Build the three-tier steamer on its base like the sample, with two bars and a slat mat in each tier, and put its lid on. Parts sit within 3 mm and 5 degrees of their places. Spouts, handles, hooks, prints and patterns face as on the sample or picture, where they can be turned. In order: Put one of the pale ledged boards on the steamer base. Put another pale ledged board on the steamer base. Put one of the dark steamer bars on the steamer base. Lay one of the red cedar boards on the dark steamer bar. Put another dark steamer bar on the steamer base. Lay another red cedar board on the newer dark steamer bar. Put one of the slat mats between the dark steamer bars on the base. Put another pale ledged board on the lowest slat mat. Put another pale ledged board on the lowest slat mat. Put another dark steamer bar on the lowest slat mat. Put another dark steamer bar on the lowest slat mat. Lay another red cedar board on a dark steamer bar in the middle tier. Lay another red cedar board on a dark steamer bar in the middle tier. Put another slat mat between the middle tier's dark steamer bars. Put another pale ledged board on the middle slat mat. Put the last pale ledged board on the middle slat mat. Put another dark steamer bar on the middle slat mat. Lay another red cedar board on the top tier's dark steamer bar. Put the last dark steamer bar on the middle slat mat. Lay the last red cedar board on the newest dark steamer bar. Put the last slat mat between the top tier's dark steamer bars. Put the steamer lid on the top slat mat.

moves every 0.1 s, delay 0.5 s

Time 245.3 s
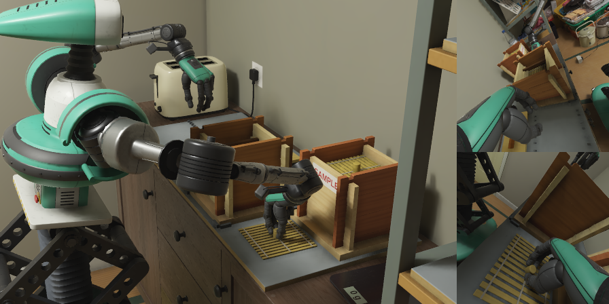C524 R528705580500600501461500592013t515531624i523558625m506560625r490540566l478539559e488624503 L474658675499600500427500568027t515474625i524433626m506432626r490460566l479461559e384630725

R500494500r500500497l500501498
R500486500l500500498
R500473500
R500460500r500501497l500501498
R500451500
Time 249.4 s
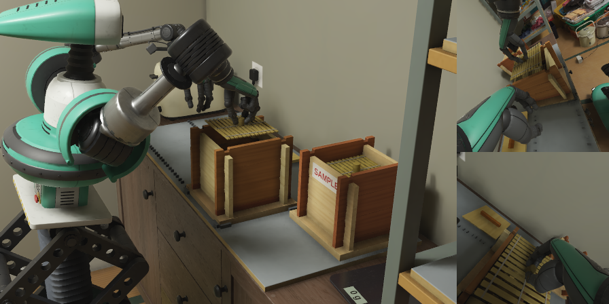C524 R506651631500600500591500542009t515534624i523556625m506560625r490543556l478542551e485581537 L474658675499600500427500568027t515474625i524433626m506432626r490460566l479461559e384630725

R499505499e504505499
R498505500501500499500e505506499
R499506500501500499500e504505499
R500506500501500499500e504504500
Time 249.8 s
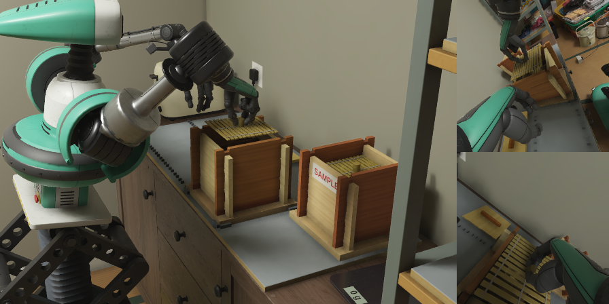C524 R506651631500600500590500543009t515534624i523556625m506560625r490543556l478542551e486581537 L474658675500600500427500568027t515474625i524433626m506432626r490460566l479461559e384630725

R499505500e504504500
R499505500e504504500
R499506499e504505500
R500505500e504504500
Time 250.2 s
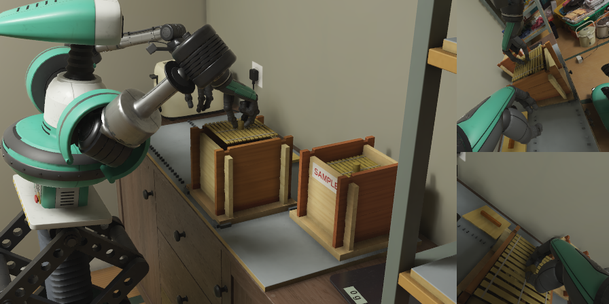C524 R506653631502600501590498543009t515534624i523556625m506560625r490543556l478542551e487583537 L474658675499600500427500568027t515474625i524433626m506432626r490460566l479461559e384630725

R500505500e504504501
R500506500e504504501
R500506500e504505500
R500505500e504505500
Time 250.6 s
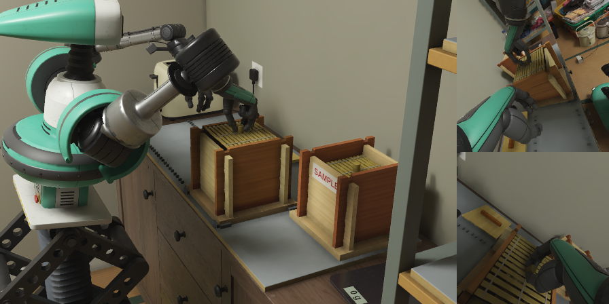C524 R506656631502600502590497543009t515534624i523556625m506560625r490543556l478542551e488584537 L474658675500600500427500568027t515474625i524433626m506432626r490460566l479461559e384630725

R500505500e504505500
R500505500e504505500
R499506499e504505501
R499506499e504505501
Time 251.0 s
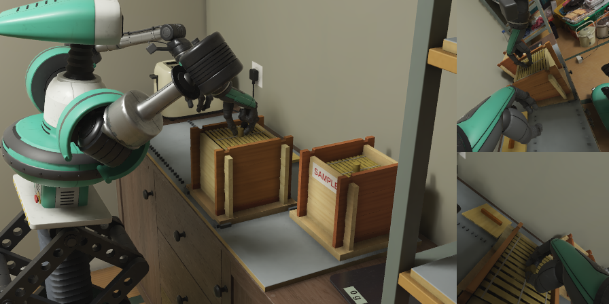C524 R506658631502600502590497543009t515534624i523556625m506560625r490543556l478542551e490586537 L474658675500600500427500568027t515474625i524433626m506432626r490460566l479461559e384630725

R500505500e503504501
R500506500e504506501
R500506500e504506501
R500505500e504505500
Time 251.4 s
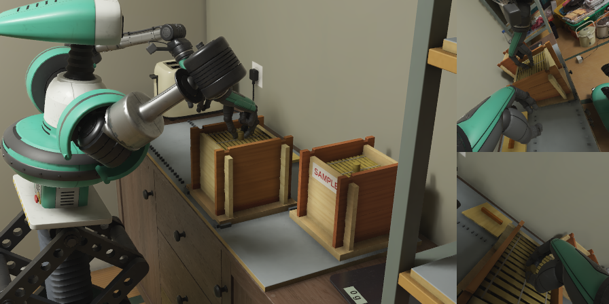C524 R506661631502600502590497543009t515534624i523556625m506560625r490543556l478542551e492588538 L474658675499600500427500568027t515474625i524433626m506432626r490460566l479461559e384630725

R499505500e504506501
R499505500t501513496i499491496e504506501
hold
hold
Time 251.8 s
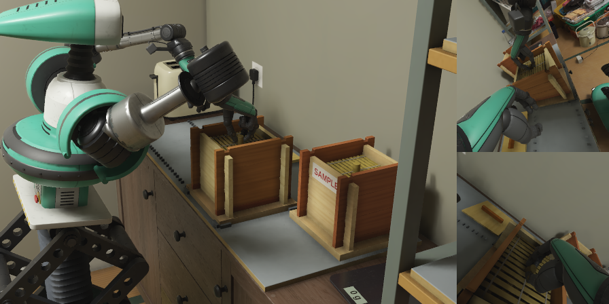C524 R506663631502600502591497542009t515534624i523556625m506560625r490543556l478542551e493591538 L474658675499600500427500568027t515474625i524433626m506432626r490460566l479461559e384630725

hold
Rt501508498i499497499m500496499e502504499
Rt500501500i499500500m500499500
Rt500499500i500501500m500501500
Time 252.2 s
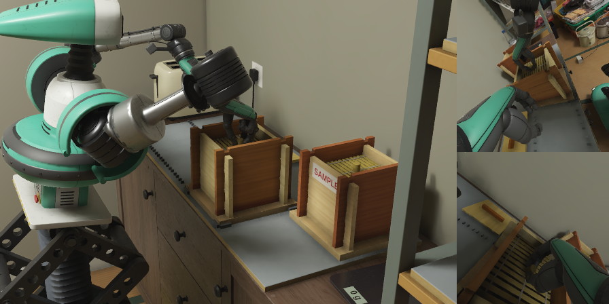C524 R506666631502600502590497543009t515534624i524556625m506560625r490543556l478542551e495593538 L474658675499600500427500568027t515474625i524433626m506432626r490460566l479461559e384630725

Rt500499500i500502500m500502500
Rt500498500i500502500m500502500
Rt500498500i500503500m500503500
Rt500493500i500510501m500507500r500499502l500499501
Ri500510501m500506500r500498506l501498505
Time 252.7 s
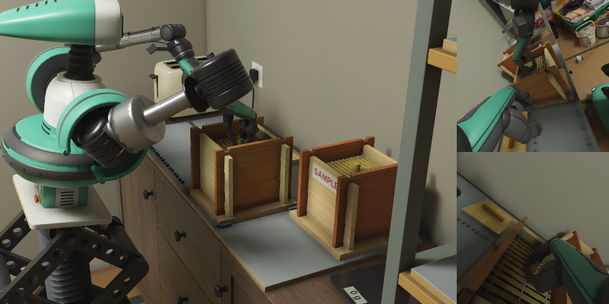C524 R506666631502600502590497543009t515533624i524555624m506560625r490543556l478542551e496594538 L474658675499600500427500568027t515474625i524433626m506432626r490460566l479461559e384630725

R500499500r500499505l500499504
Rt501500500i500501500m500499500r500499503l500499503 Lm500501500
R500494500t501501500i500501500m500499500r500498504l501498503 L502497501500499500500t500503500i500497500m500498500
R500486500l501498503e498498496 L507494503500497500500
R502477493500497500500e495499484 L515498507500492499500
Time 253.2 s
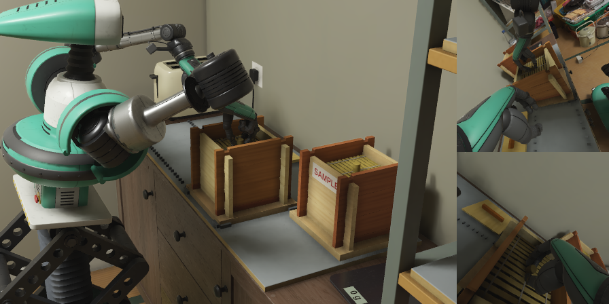C524 R506666631502600502590497543018t514530624i524560625m506565625r490543556l478542551e496594538 L474658675499600500427500568027t515474625i524433626m506432626r490460566l479461559e384630725

R505470484500492500500r500500502e492503468 L524507511500487499500
R508472471500487500500l500501501e489512453 L530514514500483500500
R511480460500484500500e486524444 L532518515501481500500
R513489453499483501500r500501501l500501501 L532520515501480500500
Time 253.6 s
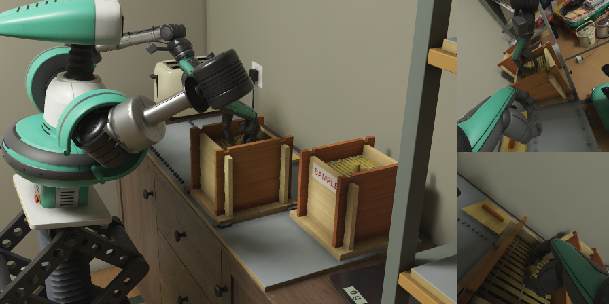C524 R506665631502600502590497543026t515526624i524567625m506567625r490541561l478539556e496594538 L475657675499600500427500568027t515474625i524432626m506432625r490460566l479461559e385630725

R513496451499483501500 L532521515500480499500
R513500451499483500500 L532521516500481499500
R513502451499483500500 L531522517501481499500
R513504453499483501500 L531522516501480500500
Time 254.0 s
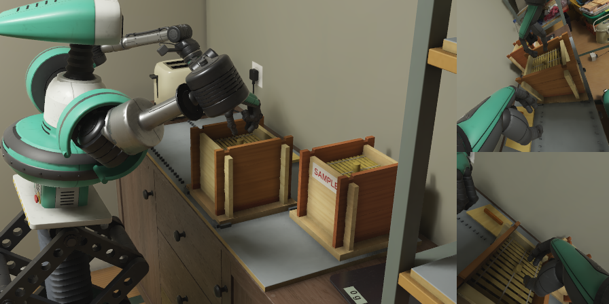C524 R507654625502600502586497552026t515526624i524568625m506567625r490539565l479538558e493596526 L484659680500600500416500555032t515477625i524430626m506430626r490460566l479461559e389631725

R512507456499484501500 L531522515501480500500
R509510467499487500500 L531523515501480499500
R506511480499491500500 L531523516501480499500
R503509492 L530523516500480499500
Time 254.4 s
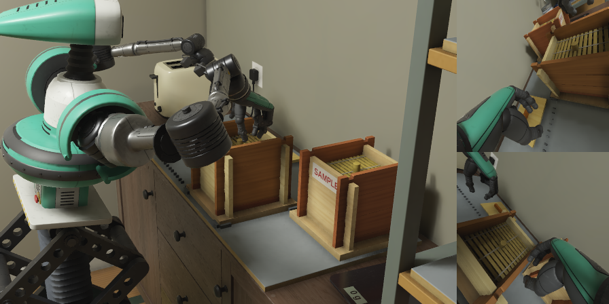C524 R513651605501600502571498571026t515526624i524568625m506567625r490540566l478539559e484611502 L497668686500600500404500529032t515477625i524430626m506430626r490460566l479461559e397633724

R501504498499499500500 L530523516500481499500e525505490
L529524515501481499500
L527524513501481500500
L521522509501485500500
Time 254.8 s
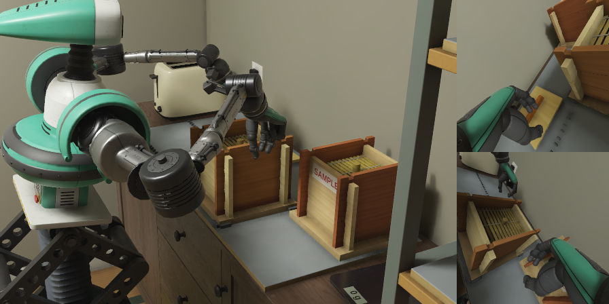C524 R518654587500600502553498585026t515526624i524568625m506567625r490540566l478539559e473627490 L510677693499600500400499501032t515477625i524430626m506430626r490460566l479461559e406636722

L512518506501490499500
L505511503500494499500
L501504501
hold
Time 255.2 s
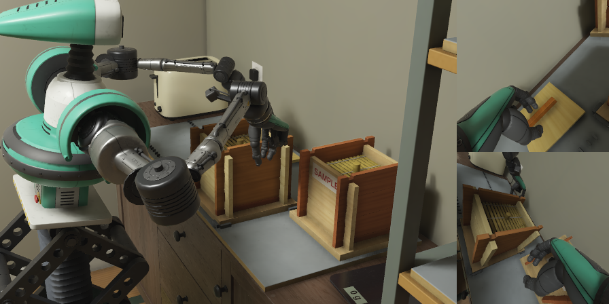C524 R519657585500600501550499587026t515526624i524568625m506567625r490540566l478539559e472629489 L522687699500600500403500474032t515477625i524430626m506430626r490460566l479461559e417639718

hold
L500502500t500498500i500502500m500501500
L499508500501500500500t500493500i500506500m500505500
L499515500i500506500
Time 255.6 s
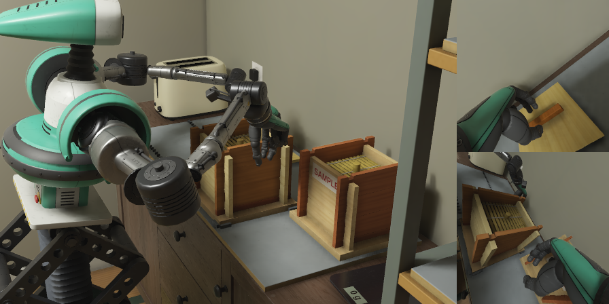C524 R519657585500600501550499586026t515526624i524568625m506567625r490540566l478539559e472629489 L529695702500600500409500459032t515477625i524430626m506430626r490460566l479461559e423642714

L499518500501500499500t500494500i500507500m500506500
L500516500t500495500i500507500m500506500
L499510500t500495500i500507500m500506500
Lt500495500i500507500m500506500
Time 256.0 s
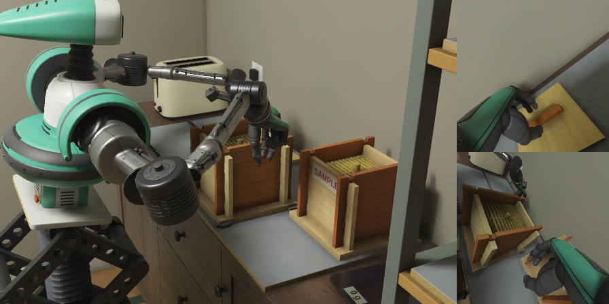C524 R519657585500600501550499586026t515526624i524568625m506567625r490540566l478539559e472629489 L529695702500600500409500458032t515477625i524430626m506430626r490460566l479461559e423642714

Lt500495500i500502500m500506500
Lt500498499i500503499m500501499
Lt501491497i499506498m500503498
Lt501485495i498509497m500506497r500500497l500500498
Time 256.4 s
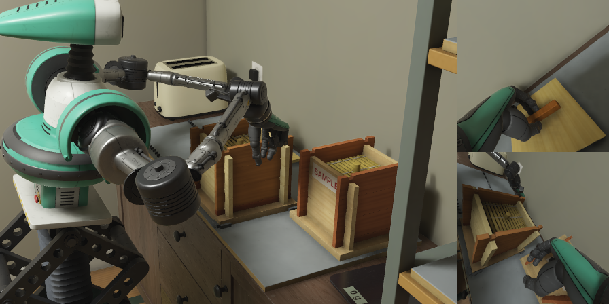C524 R519657585500600501550499586026t515526624i524568625m506567625r490540566l478539559e472629489 L528702702501600502409501458017t515469625i524438626m506437626r490460566l479461559e423645713

Lt500490498i498506498m499505498
Lt502482494i498507498m499507497
hold
Ll501500499
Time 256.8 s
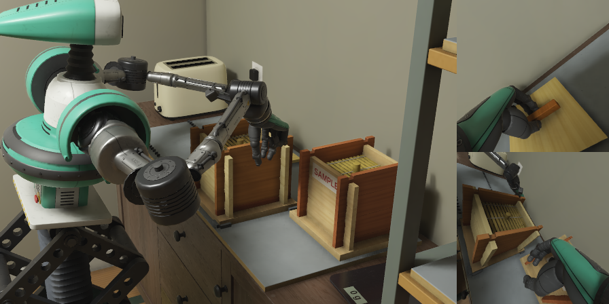C524 R519657585500600501550499586026t515526624i524568625m506567625r490540566l478539559e472629489 L528703702501600502409501458011t515468625i524442626m506441626r490460566l479461559e423645713

Li498508497
Lt502484494
hold
hold
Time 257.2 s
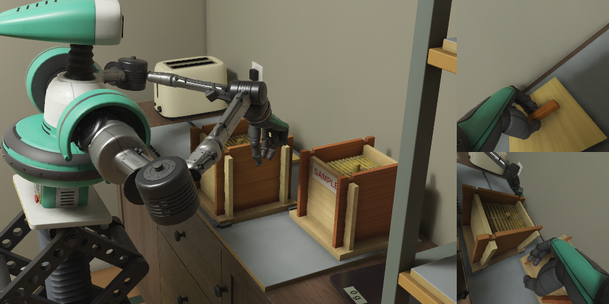C524 R519657585500600501550499586026t515526624i524568625m506567625r490540566l478539559e472629489 L528703702501600502409501458009t515466625i523442626m505442625r490460563l479461557e423645713

hold
hold
L500490500
L500479500e501489502
